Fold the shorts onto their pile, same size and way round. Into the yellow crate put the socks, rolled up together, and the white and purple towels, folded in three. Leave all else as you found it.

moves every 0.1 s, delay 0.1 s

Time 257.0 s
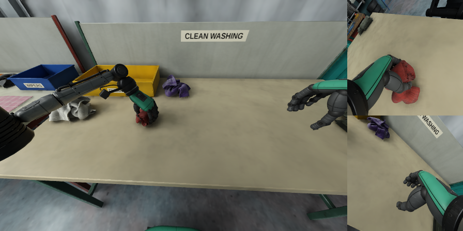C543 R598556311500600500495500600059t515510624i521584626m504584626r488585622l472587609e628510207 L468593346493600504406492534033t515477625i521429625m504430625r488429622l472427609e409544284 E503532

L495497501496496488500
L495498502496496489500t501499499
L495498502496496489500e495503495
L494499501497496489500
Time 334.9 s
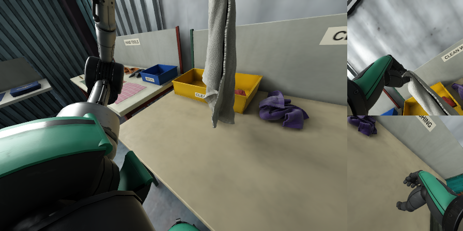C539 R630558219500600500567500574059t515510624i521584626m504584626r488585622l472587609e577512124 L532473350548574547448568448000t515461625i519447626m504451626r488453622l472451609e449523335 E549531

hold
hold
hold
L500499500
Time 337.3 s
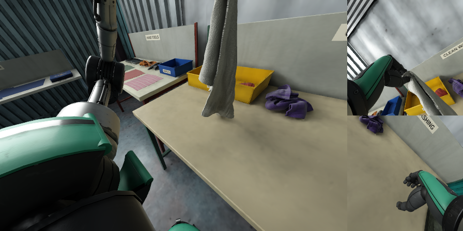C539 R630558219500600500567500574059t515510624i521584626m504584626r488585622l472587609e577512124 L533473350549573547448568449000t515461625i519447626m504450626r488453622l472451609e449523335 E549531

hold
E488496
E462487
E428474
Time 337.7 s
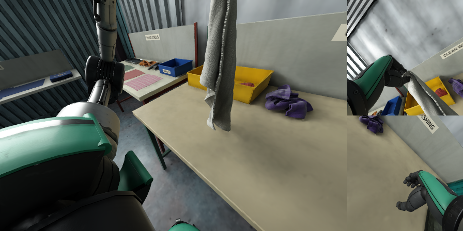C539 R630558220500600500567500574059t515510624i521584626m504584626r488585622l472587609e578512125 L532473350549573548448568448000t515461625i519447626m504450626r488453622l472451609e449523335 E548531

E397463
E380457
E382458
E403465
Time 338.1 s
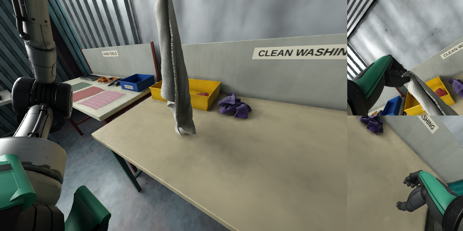C534 R625559262500600500538500593059t515510624i521584626m504584626r488585622l472587609e607513155 L488475351530573561469568434000t515461625i519447626m504450626r488453622l472451609e415524308 E528524

E438478
hold
hold
hold
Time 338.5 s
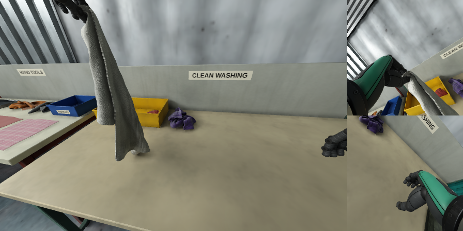C529 R607562297500600500506500600059t515510624i521584626m504584626r488585622l472587609e625515190 L448477338509573568491568427000t515461625i519447626m504450626r488453622l472451609e393526274 E509517

hold
hold
hold
hold
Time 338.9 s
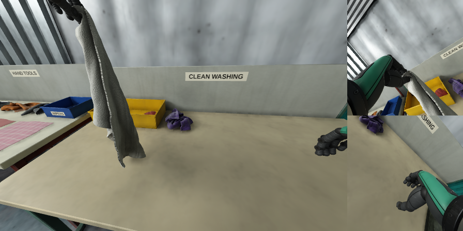C529 R606562299500600500505500600059t515510624i521584626m504584626r488585622l472587609e625516192 L447477337508573568492568427000t515461625i519447626m504450626r488453622l472451609e392526273 E509517

hold
hold
hold
hold
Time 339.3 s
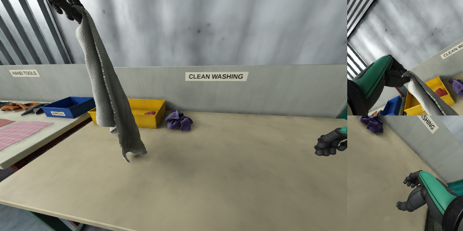C529 R606562299500600500505500600059t515510624i521584626m504584626r488585622l472587609e625516192 L447477337508573568492568427000t515461625i519447626m504450626r488453622l472451609e392526273 E509517

hold
hold
hold
hold
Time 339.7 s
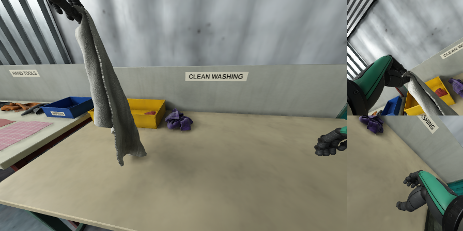C529 R606562299500600500505500600059t515510624i521584626m504584626r488585622l472587609e625516192 L447477337508573568492568427000t515461625i519447626m504450626r488453622l472451609e392526273 E509517

hold
hold
hold
hold
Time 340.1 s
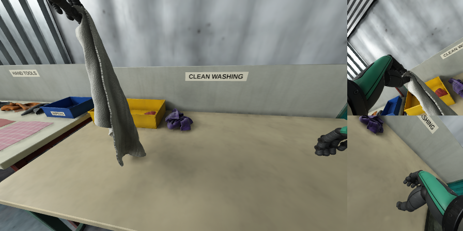C529 R606562299500600500505500600059t515510624i521584626m504584626r488585622l472587609e625516192 L447477337508573568492568427000t515461625i519447626m504450626r488453622l472451609e392526273 E509517

hold
hold
hold
hold
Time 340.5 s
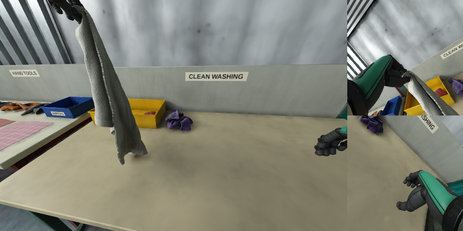C529 R606562299500600500505500600059t515510624i521584626m504584626r488585622l472587609e625516192 L447477337508573568492568427000t515461625i519447626m504450626r488453622l472451609e392526273 E509517

hold
hold
hold
hold
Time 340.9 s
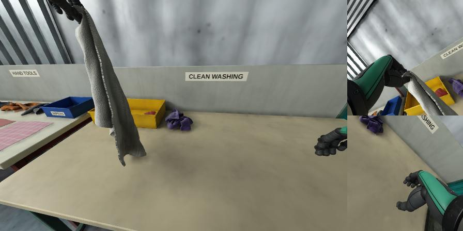C529 R606562299500600500505500600059t515510624i521584626m504584626r488585622l472587609e625516192 L447477337508573568492568427000t515461625i519447626m504450626r488453622l472451609e392526273 E509517

hold
hold
hold
hold
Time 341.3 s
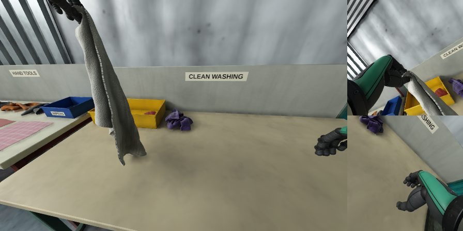C529 R606562299500600500505500600059t515510624i521584626m504584626r488585622l472587609e625516192 L447477337508573568492568427000t515461625i519447626m504450626r488453622l472451609e392526273 E509517

hold
hold
hold
hold
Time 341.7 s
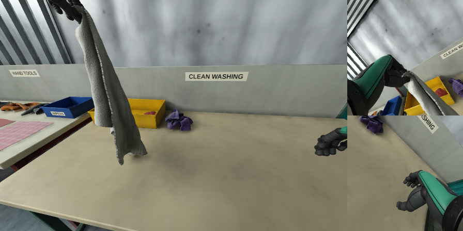C529 R606562299500600500505500600059t515510624i521584626m504584626r488585622l472587609e625516192 L447477337508573568492568427000t515461625i519447626m504450626r488453622l472451609e392526273 E509517

hold
R498499500501499500500 L502499499500502500500
R496498500502498500500 L504497499501505500500
R493497500503496501500 L506496498501507499500
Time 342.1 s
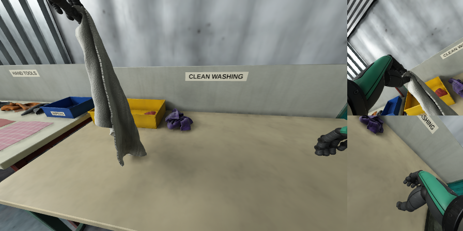C529 R606562299500600500504500600059t515510624i521584626m504584626r488585622l472587609e625516192 L447477337508573568492568427000t515461625i519447626m504450626r488453622l472451609e392526273 E509517

R492496500504495501500 L507495497501509499500
R490495501505494501500 L509494497501512499500
R489495501506493501500 L510494497501513499500
R488495501506493501500 L510494498501513499500
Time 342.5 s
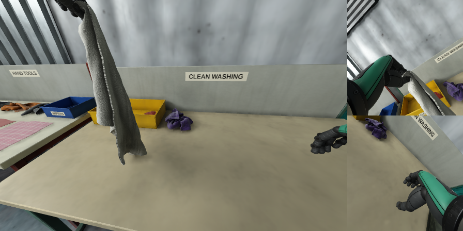C529 R602560299499600506498494600059t515510624i521584626m504584626r488585622l472587609e624516190 L450475337517572567483569430000t515461625i519447626m504451626r488453622l472451609e392527273 E509517

R489495501506493501500 L511494498501513499500
R488495502505493502500 L511494497502514499500
R488495502505493502500 L511495497502514499500
R488495502506493501500 L510494498501513499500
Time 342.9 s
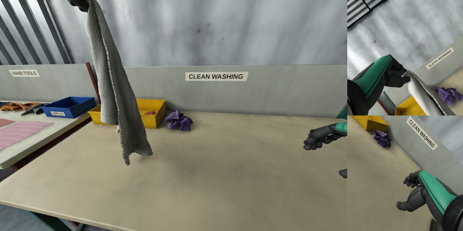C529 R598558300496599513488486598059t515510624i521584626m504584626r488585622l472587609e624517188 L456472336531571564471571435000t515461625i519446626m504451626r488453622l472451609e393529274 E509517

R488495501506493501500 L510494498501513499500
R488495501506493501500 L510495498501513499500
R488495502505493501500 L510496498501514499500
R488495502505493501500 L511495498501514499500
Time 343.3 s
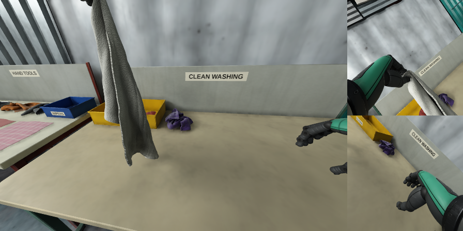C529 R592556301493598521478478595059t515510624i521584626m504584626r488585622l472587609e624518187 L460470335543569558461572443000t515461625i519446626m504451626r488453622l472451609e395530277 E509517

R488495502506493502500 L511495498502513499500
R488495502506493502500 L511496498502513499500
R488495502506493501500 L510495497501513499500
R487495502505493501500 L510495497501513499500
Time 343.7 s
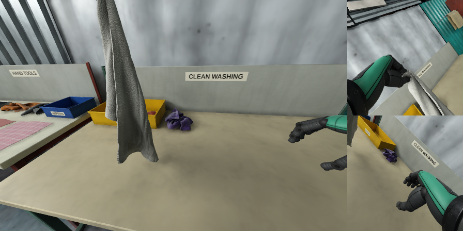C529 R587554302489595528470470590059t515510624i521584626m504584626r488585622l472587609e625520187 L465469334554567550452574453000t515461625i519446626m504451626r488453622l472451609e398531280 E509517

R488495503506493502500 L510496498501513500500
R488495503506493502500 L511497498501514500500e510499508
R488495502505493502500 L511497498501514499500
R487495502505493503500 L510497498501513499500
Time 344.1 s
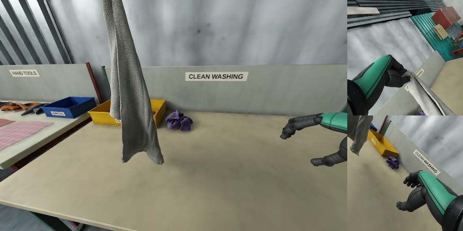C529 R582552304484593534461462584059t515510624i521584626m504584626r488585622l472587609e626523188 L470467333563567540444575464000t516461625i519446626m504451626r488453622l472451609e403531284 E509517

R488495503505493504500 L510497498500513499500
R488495503505493504500 L511497498500513499500
R488495503504492504500 L511497499500513499500
R488495503504492504500 L511497499500513499500
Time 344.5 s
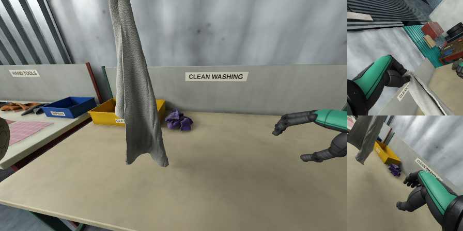C529 R577550305476589538455455577059t515510624i521584626m504584626r488585622l472587609e627526190 L474466331570565528439576475000t516461625i519446626m504451626r488453622l472451609e408530288 E509517

R488495504505493504500 L511496498500514499500
R488495504505493504500 L511497498500514499500
R487496504505493504500 L510497498500513499500
R487495504504493504500 L511497498500513500500
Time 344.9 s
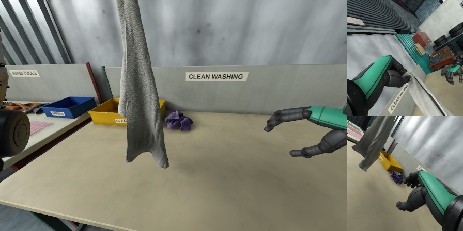C529 R572548307467585541450448569059t515510624i521584626m504584626r488585622l472587609e628529193 L479465330575564514437576488000t516461625i519446626m504451626r488453622l472451609e415529292 E509517

R487495504504493504500 L511498498500513500500
R488495504504492504500 L511498499500513499500
R488495505505492504500 L511498499500513499500
R487495505505493504500 L511497498500514499500
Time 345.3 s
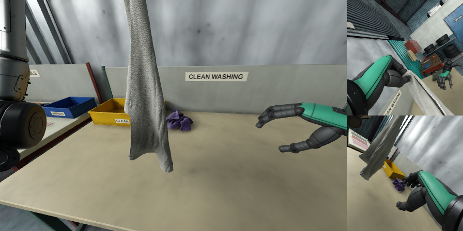C529 R566546308458581542446441560059t515510624i521584626m504584626r488585622l472587609e630532198 L484464329577564500436577499000t516461625i519446627m504451626r488453622l472451609e423526295 E509517

R487495505505493504500 L511498498500514500500
R487496505505493504500 L511498498500513499500
R487495505504493504500 L511499498500513499500
R488495505504494504500 L510498498500512499500
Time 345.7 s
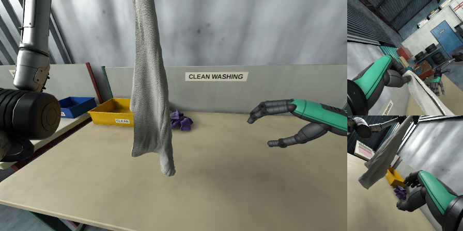C529 R560544311450575542444434550059t515510624i521584626m504584626r488585622l472587609e631535203 L488464328576563485438578512000t516461625i519446627m504451626r488453622l472451609e431521296 E509517

R489496504504494503500 L509498498500511500500
R491497503503495502500 L507499499500508500500
R494498502502496502500 L505500499500506500500
L502499499
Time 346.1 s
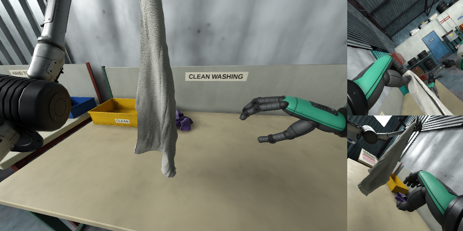C529 R556542312443571542443429542059t515510624i521584626m504584626r488585622l472587609e631537209 L492463327574562474441578521000t516461625i519446627m504451626r488453622l472451609e438516296 E509517

hold
R499499500 L500499499500500500500
hold
hold
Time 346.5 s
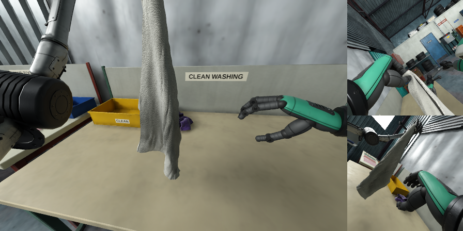C529 R555542313441570541443428540059t515510624i521584626m504584626r488585622l472587609e631538210 L493463327573562472442578523000t516461625i519446627m504451626r488453622l472451609e439515296 E509517

hold
hold
hold
hold
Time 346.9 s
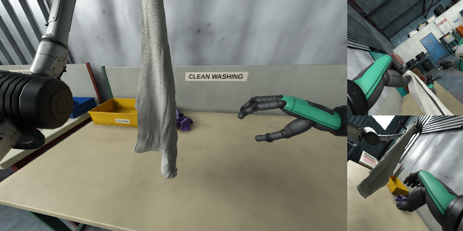C529 R555542313441570541443428540059t515510624i521584626m504584626r488585622l472587609e631538210 L493463327573562472442578522000t516461625i519446627m504451626r488453622l472451609e439515296 E509517

hold
hold
hold
hold
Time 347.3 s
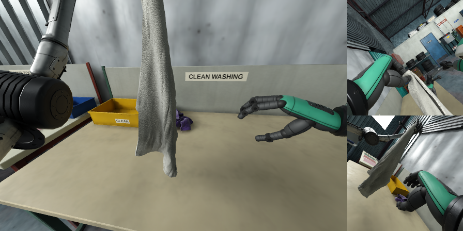C529 R555542313441570541443428540059t515510624i521584626m504584626r488585622l472587609e631538210 L493463327573562472442578522000t516461625i519446627m504451626r488453622l472451609e439515296 E509517

hold
hold
hold
hold
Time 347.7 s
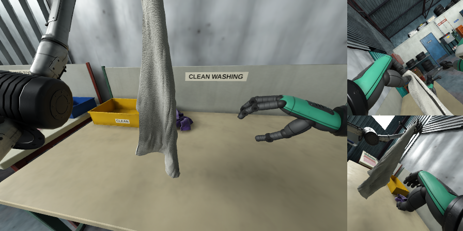C529 R555542313441570541443428540059t515510624i521584626m504584626r488585622l472587609e631538210 L493463327573562472442578522000t516461625i519446627m504451626r488453622l472451609e439515296 E509517

hold
hold
hold
hold
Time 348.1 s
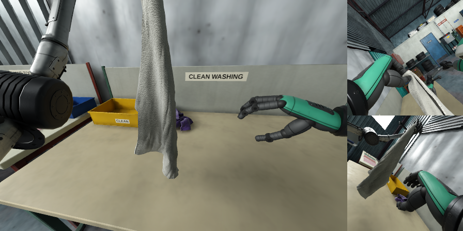C529 R555542313441570541443428540059t515510624i521584626m504584626r488585622l472587609e631538210 L493463327573562472442578522000t516461625i519446627m504451626r488453622l472451609e439515296 E509517

hold
hold
hold
hold
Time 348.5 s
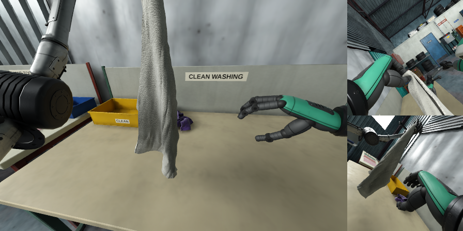C529 R555542313441570541443428540059t515510624i521584626m504584626r488585622l472587609e631538210 L493463327573562472442578522000t516461625i519446627m504451626r488453622l472451609e439515296 E509517

hold
hold
hold
hold
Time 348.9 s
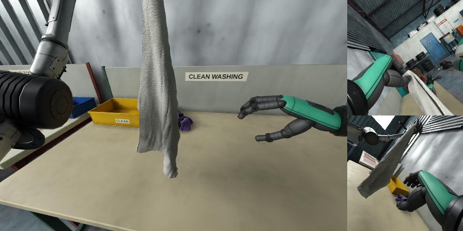C529 R555542313441570541443428540059t515510624i521584626m504584626r488585622l472587609e631538210 L493463327573562472442578522000t516461625i519446627m504451626r488453622l472451609e439515296 E509517

hold
hold
hold
hold
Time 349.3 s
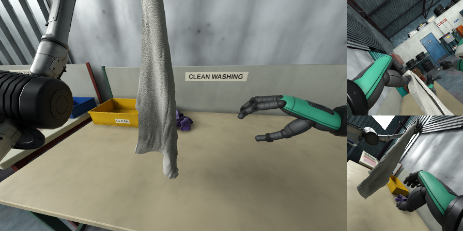C529 R555542313441570541443428540059t515510624i521584626m504584626r488585622l472587609e631538210 L493463327573562472442578522000t516461625i519446627m504451626r488453622l472451609e439515296 E509517

hold
hold
hold
hold
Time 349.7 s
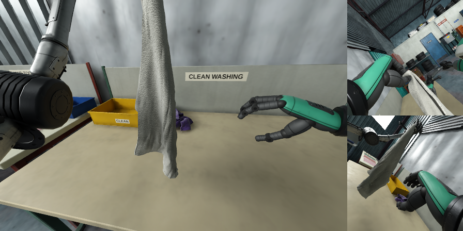C529 R555542313441570541443428540059t515510624i521584626m504584626r488585622l472587609e631538210 L493463327573562472442578522000t516461625i519446627m504451626r488453622l472451609e439515296 E509517

hold
hold
hold
hold
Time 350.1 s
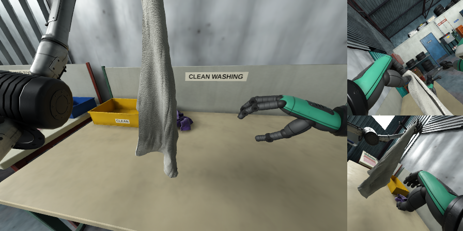C529 R555542313441570541443428540059t515510624i521584626m504584626r488585622l472587609e631538210 L493463327573562472442578522000t516461625i519446627m504451626r488453622l472451609e439515296 E509517

hold
hold
hold
hold
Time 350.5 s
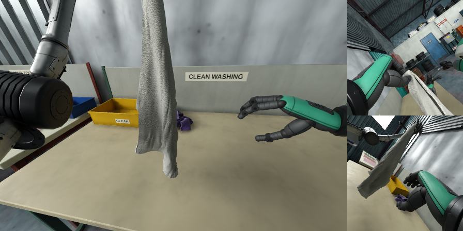C529 R555542313441570541443428540059t515510624i521584626m504584626r488585622l472587609e631538210 L493463327573562472442578522000t516461625i519446627m504451626r488453622l472451609e439515296 E509517

hold
hold
hold
R500500499 L498499500500498500500
R500501499 L497499501500495500500
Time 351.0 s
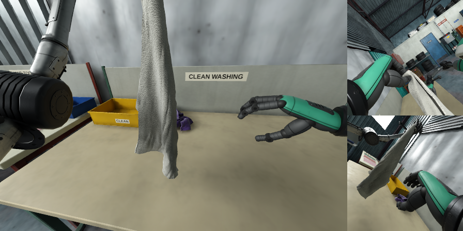C529 R555542313441570541443428540059t515510624i521584626m504584626r488585622l472587609e631538210 L493463327573562472442578522000t516461625i519446627m504451626r488453622l472451609e439515296 E509517

R500502500499499500500 L495500502500492500500
R500503500498499500500 L494500502499489501500
R499503500498499501500 L494500503499487501500
R499503500497499501500 L494499503500485501500e478510498
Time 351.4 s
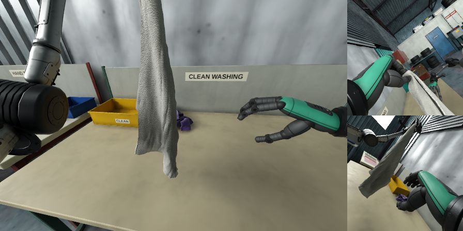C529 R555543313441570539443429541059t515510624i521584626m504584626r488585622l472587609e631538210 L491463328575563481439578514000t516461625i519446627m504451626r488453622l472451609e435519297 E509517

R499503500 L493499503500484501500
R500503500498499500500 L493500503500485501500
R499504500498499501500 L494500503500485500500
R499504501497499501500 L494499503500485500500
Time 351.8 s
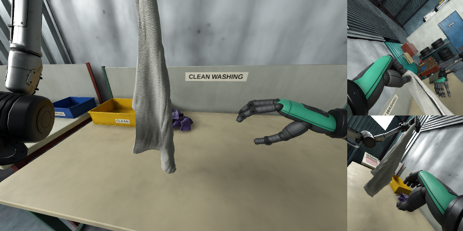C529 R554545313440571536443430542059t515510624i521584626m504584626r488585622l472587609e631539211 L488463331577564497436577501000t516461625i519446627m504451626r488453622l472451609e427523296 E509517

R499503501497499501500 L494499503499484501500
R499502500498499500500 L494499503499484501500
R498503500498499500500 L494500503500485501500
R498503500498499500500 L495500503500485501500
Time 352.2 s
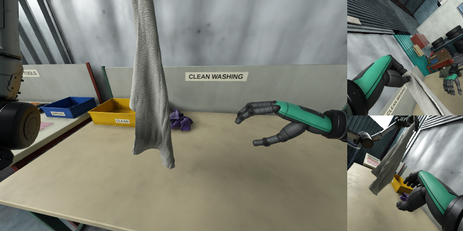C529 R554546313438572533443431544059t515510624i521584626m504584626r488585622l472587609e631539213 L486463333575565514437576486000t516461625i519446626m504451626r488453622l472451609e420525293 E509517

R498503501497499501500 L495500504500485501500
R499503501497499501500 L495499503500484501500
R498504500 L495499503500484501500
R498503500498499500500 L496499503500485501500
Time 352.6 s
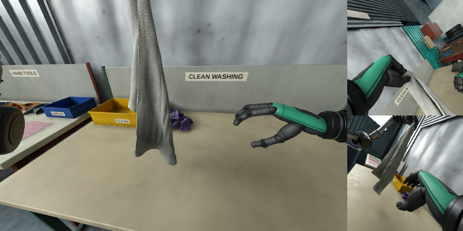C529 R553548313437572529443432546059t515510624i521584626m504584626r488585622l472587609e631540214 L484463335569566529440575472000t516461625i519446626m504451626r488453622l472451609e414526291 E509517

R498503500498499500500 L496499503499485501500e487495491
R498503500497499501500 L496499503499485501500
R498503500497499501500 L496499503500484501500
R498503500498499501500 L496499503500484501500
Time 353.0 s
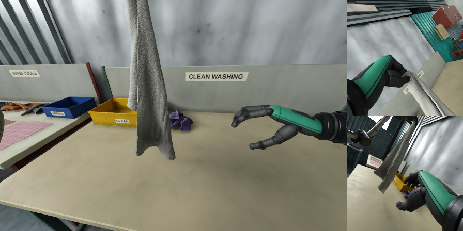C529 R552549313436573526443433548059t515510624i521584626m504584626r488585622l472587609e631541216 L481463337560568542446574459000t515461625i519446626m504451626r488453622l472451609e409524287 E509517

R498503501498499500500 L496499504500485501500
R497503501498499500500 L497500504500485501500
R497503501498499501500 L497499504500485501500
R497503500498499501500 L497500503500484501500
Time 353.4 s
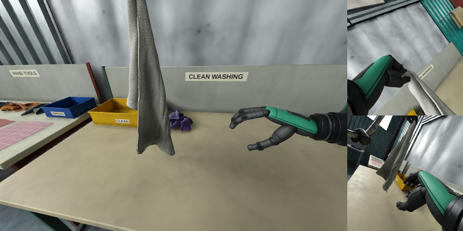C529 R551550313436573523442434549059t515510624i521584626m504584626r488585622l472587609e631541217 L480463339549568554455573448000t515461625i519446626m504451626r488453622l472451609e407522285 E509517

R498503500497499501500 L497499503500484501500
R498502500497498500500 L498499503500484501500
R498502501 L498499504499485501500
R497502501498499501500 L498500504500485501500
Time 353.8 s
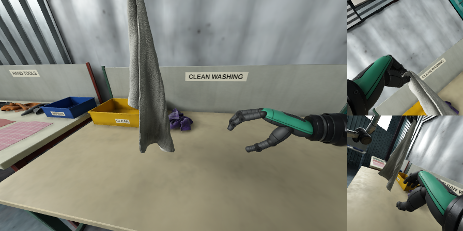C529 R550552313434573518442436550059t515510624i521584626m504584626r488585622l472587609e631542219 L478463341535569563467572439000t515461625i519446626m504451626r488453622l472451609e407518284 E509517

R497503501497499501500 L498500505500485500500
R497503500497498501500 L499499504500484500500
R497503500498498501500 L499499504500484500500
R497503501498498501500 L498499504500484500500
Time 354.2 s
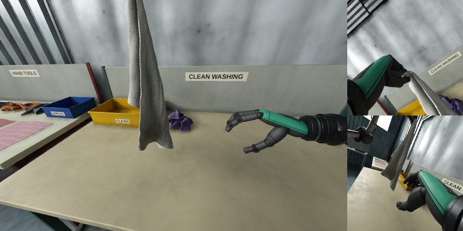C529 R549553314433573514442437551059t515510624i521584626m504584626r488585622l472587609e631543221 L476463343520570569481572433000t515461625i519446626m504451626r488453622l472451609e410514285 E509517

R496502501497498501500 L498500504500485500500e507488499
R496502501 L498500504500485500500
R496502501498498500500 L498499504501485500500
R496503501498498501500 L499499504500484500500
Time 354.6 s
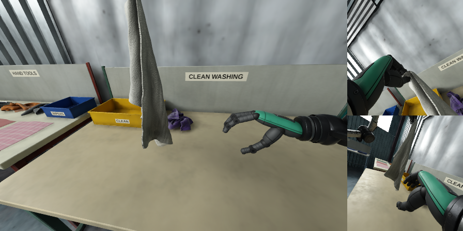C529 R547554314432573511441437552059t515510624i521584626m504584626r488585622l472587609e630544223 L475463345505570572496572430000t515461625i519447626m504451626r488453622l472451609e413510285 E509517

R496503501497498501500 L499500505500484500500
R495503501497498501500 L499500505500484501500
R495502501497498501500 L499500505500485501500
R495502501498498501500 L499500505500485500500
